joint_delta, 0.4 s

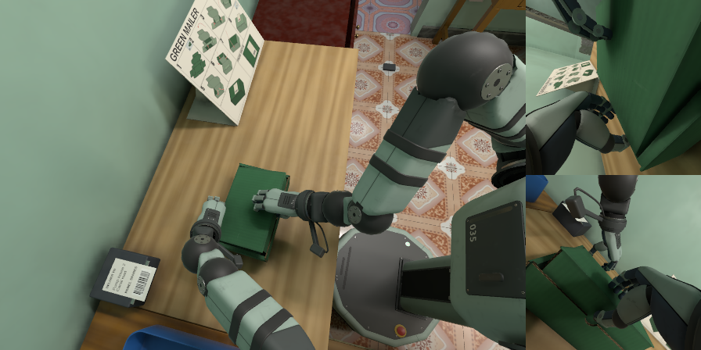R joints 131 -10 48 111 57 27 29, 526 2 906, 32 0 -95, 95 -1 32, 44, tips 12 11 105, 18 67 105, 3 68 105, -11 65 102. L joints 107 12 40 58 3 -33 -101, 668 51 866, 37 0 -93, -6 100 -2, 40, tips 13 -13 104, 18 -66 105, 4 -66 105, -10 -66 102. Torso joints 657. Base. Camera 450 150 1510, 18 -36 -92, -95 -29 -7

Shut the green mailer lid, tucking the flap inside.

R484551516452439343385502t500499500i499502500m500499500r500504500 Lt500500500i501500500m500500500r500500500 B500500500
